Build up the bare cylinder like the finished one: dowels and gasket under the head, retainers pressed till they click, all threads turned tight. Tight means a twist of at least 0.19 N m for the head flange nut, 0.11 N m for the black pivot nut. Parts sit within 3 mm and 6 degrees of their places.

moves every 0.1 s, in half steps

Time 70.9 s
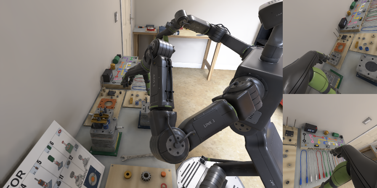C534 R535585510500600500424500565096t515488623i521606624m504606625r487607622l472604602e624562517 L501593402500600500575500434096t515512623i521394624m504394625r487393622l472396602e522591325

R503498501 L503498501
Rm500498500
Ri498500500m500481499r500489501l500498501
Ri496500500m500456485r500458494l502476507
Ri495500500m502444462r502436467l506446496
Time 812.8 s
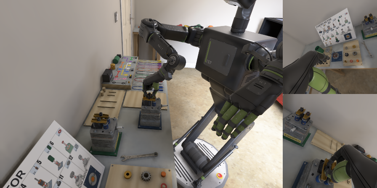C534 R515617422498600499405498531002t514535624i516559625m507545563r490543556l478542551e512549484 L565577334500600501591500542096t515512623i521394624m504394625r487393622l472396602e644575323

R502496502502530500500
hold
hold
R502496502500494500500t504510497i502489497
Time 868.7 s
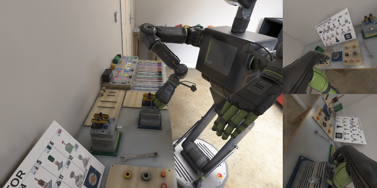C534 R526632416457589513464496407002t517535608i519560608m506545563r490542557l478541551e510556487 L565577334500600501591500542096t515512623i521394624m504394625r487393622l472396602e644575323

Rt500497500i499503500r500499501
R502500502t500495500i499506500
Rt501491501i499507500m500499505r500500504l500499504
Rt501494500i500503500m500500506r500499505l501498505
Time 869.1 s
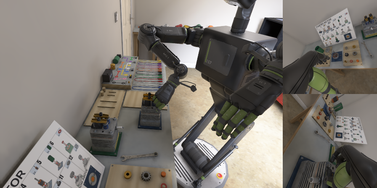C534 R525632416457589514463496407011t517529607i518566607m506544566r490540559l478540553e510556486 L565577334500600501591500542096t515512623i521394624m504394625r487393622l472396602e644575323

Rt501496499m500500506r500499506l501498506
Rt501499499m500500506r500500505l501499504
Rm500499505l500500503
R500498502498496498500l500500502
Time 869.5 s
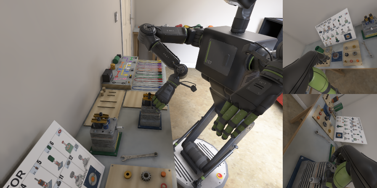C534 R526633416457589513464496407012t518527606i518566608m506544573r490540565l479539559e510556486 L565577334500600501591500542096t515512623i521394624m504394625r487393622l472396602e644575323

R500500502496472486500m500500502r500500501e496486548
R500500504493448476500
R502498506495446482500
R502498504498458494500
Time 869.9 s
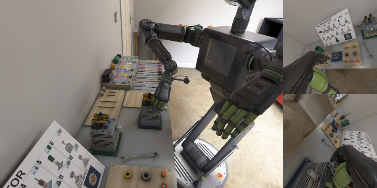C534 R526633416466594498495497400012t518528606i518566608m506544574r490540566l479539559e510553500 L565577335500600501591500542096t515512623i521394624m504394625r487393622l472396602e644575323

R504498500498476498500
hold
R502498502500498500500
hold
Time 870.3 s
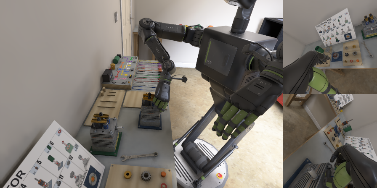C534 R527633415466594496503496400012t518528606i518566608m506544574r490540566l479539559e510552502 L565577334500600501591500542096t515512623i521394624m504394625r487393622l472396602e644575323

R500498504
Rt500505500i500495500
hold
Ri500495500
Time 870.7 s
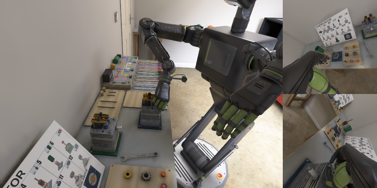C534 R526633415466594496503496400006t518531606i518562608m506544574r490540566l479539559e510552502 L565577334500600501591500542096t515512623i521394624m504394625r487393622l472396602e644575323

Rt500502500i501495500
Rt500501500i501495500
Rt500502500i501495500
Rt500503500i500500499
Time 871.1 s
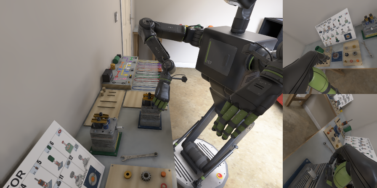C534 R526632415466594495503496400003t518533606i519558609m506544574r490540566l479539559e510552502 L565577334500600501591500542096t515512623i521394624m504394625r487393622l472396602e644575323

Rt500504500
Rt501504497i501493496
Rt502516491i504481489m500500497r500501498l500501498
R500500502500502500500t504525482i507472479r500500497l501500497
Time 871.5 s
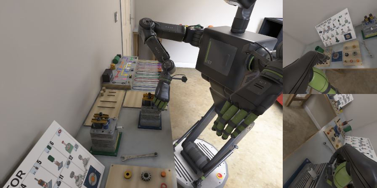C534 R526633415466594495502496400002t518535606i518559608m506544573r490540565l479539558e510552502 L565577334500600501591500542096t515512623i521394624m504394625r487393622l472396602e644575323

R498500504500512500500t505529478i508471475m500500497l501500497
R496500504500522500500t505529477i508471475m500500497r500500497l501500498
R496500504500526500500t505529477m500500497r500500497l500500498e499506478
R494500504500528500500m500500497l500500498
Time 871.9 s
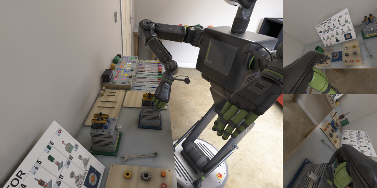C534 R527633415467594500487496401001t516536606i518559608m506544569r491540561l479539555e510553500 L565577334500600501591500542096t515512623i521394624m504394625r487393622l472396602e644575323

R492500504500528502500m500500497r500500497l500500498
R492500506502528502500
R492500506502520502500m500500497r499501497l500501498
hold
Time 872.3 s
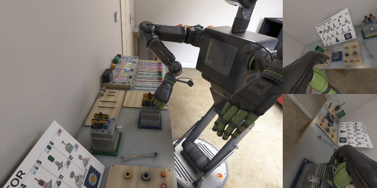C534 R527633415467594506473496404001t516536607i518559608m506544566r490540558l479540553e509555495 L566577334500600501591500542096t515512623i521394624m504394625r487393622l472396602e644575323

Rm500500497l500501498
R490500506500502500500
Rm500501498r500501499l500501499
hold
R490500506500504502500
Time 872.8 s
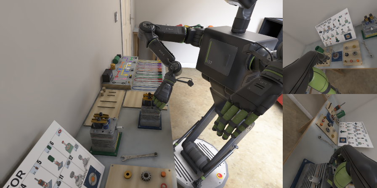C534 R527633415467594505473496404001t516536606i518559608m506545563r490541557l478541551e509555495 L566577334500600501591500542096t515512623i521394624m504394625r487393622l472396602e644575323

R490500506500510502500r500502499
R488500506500514500500
hold
hold
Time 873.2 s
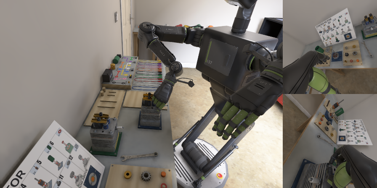C534 R527633415468594507468496405001t516536606i519559608m506545563r490543556l478541551e509556495 L566577334500600501591500542096t515512623i521394624m504394625r487393622l472396602e644575323

R490500506t505523484i505476483
R492500506t502509495i502490495
R494500506t500499500i500501500
Rt500497500i499503500
R496500504t500494501i499506500
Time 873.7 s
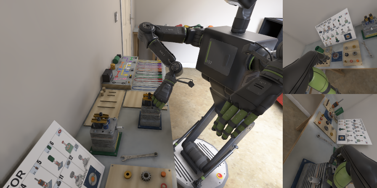C534 R526633416467594507467496406004t516534606i519560608m506545563r490543556l478541551e509556494 L565577334500600501591500542096t515512623i521394624m504394625r487393622l472396602e644575323

R500500502500502500500t500493500i498506499m500499505r500498504l500499502
Rt501496500i499503500m500499506r500499505l501499504
Rm500500506r500499505l501499504
Rt501500500m500500506r500499506l501499505
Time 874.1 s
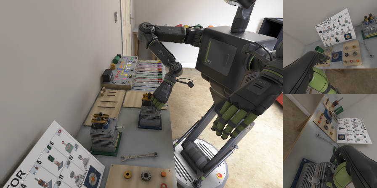C534 R526633416467594508466496406011t517529606i517565608m506544568r490542561l478540555e509556494 L565577334500600501591500542096t515512623i521394624m504394625r487393622l472396602e644575323

Rm500500505l501499504
Rm500499504r500499504l501499503
Rl501500502e498530510
R502498502e497558520
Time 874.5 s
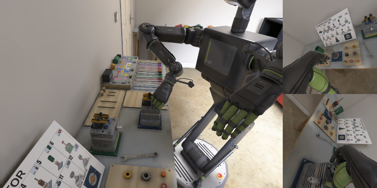C534 R526633415467594508467496406010t517529606i517565608m506543573r490540566l479539559e509559495 L565577334500600501591500542096t515512623i521394624m504394625r487393622l472396602e644575323

Rm500500501e499574528
Re505578524
Re509576522
Re513576520
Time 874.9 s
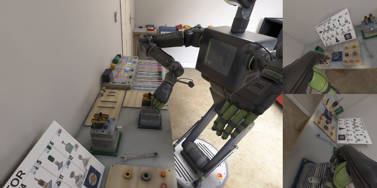C534 R526633415468594508466496406010t517529606i517565608m506543574r490540566l479539560e510575500 L565577334500600501591500542096t515512623i521394624m504394625r487393622l472396602e644575323

Re517576517
Re521576515
R502500502e524574509
Re528574507
